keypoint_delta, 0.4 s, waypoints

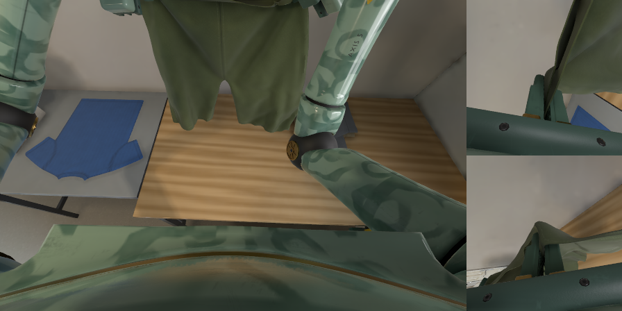R 112 157 471, -36 53 77, 72 68 -13, 4. L -184 157 483, 11 56 82, 2 83 -56, 4. Base. Camera 1454, 0 87 49, 100 0 0

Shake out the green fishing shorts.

R500500500497496500504502499 L500500500500503497500495502 B500500500
